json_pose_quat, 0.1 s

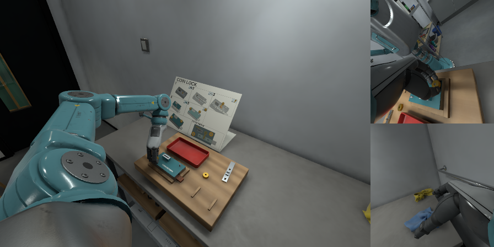R 425 -269 227, 36 77 -53, 92 -38 6, 96, tips 15 -12 123, 21 106 124, 4 106 125. L 300 531 86, 0 0 -100, 63 78 0, 16, tips 15 -32 123, 24 -63 124, 6 -63 124. Base. Head 55 34. Camera 125 72 569, 48 68 -55, 82 -58 0
{"right": {"position": [0.425, -0.269, 0.227], "rotation": [0.246, -0.718, -0.498, -0.419], "gripper": 0.096, "thumb": [0.015, -0.012, 0.123], "index": [0.021, 0.106, 0.124], "middle": [0.004, 0.106, 0.125]}, "left": {"position": [0.300, 0.531, 0.086], "rotation": [0.000, 0.334, 0.942, 0.000], "gripper": 0.016, "thumb": [0.015, -0.032, 0.123], "index": [0.024, -0.063, 0.124], "middle": [0.006, -0.063, 0.124]}, "base": [0.000, 0.000, 0.000], "head": [0.953, 0.588]}

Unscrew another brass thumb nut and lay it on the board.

{"right": {"position": [0.425, -0.269, 0.226]}, "left": {"rotation": [0.000, 0.092, 0.996, 0.000], "gripper": 0.002, "thumb": [0.017, -0.048, 0.118], "index": [0.023, -0.055, 0.122], "middle": [0.005, -0.055, 0.121]}, "head": [0.952, 0.588]}
